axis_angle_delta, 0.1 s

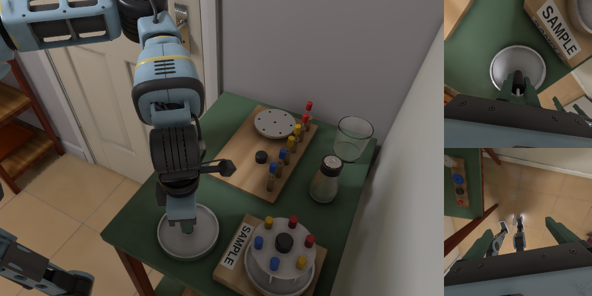R 359 -166 765, 0 0 -100, 0 -100 0, 110. L 452 119 896, 0 -1 -100, 18 -98 1, 21. Base. Camera 564 -220 1474, -8 68 -73, 99 10 -1

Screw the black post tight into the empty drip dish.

right position: 0.0 0.0 0.0
left position: 0.0 0.0 -0.2; rotation: -0.01 -0.03 -1.00 26.0; gripper: 0.0
base: 0.0 0.0 0.0
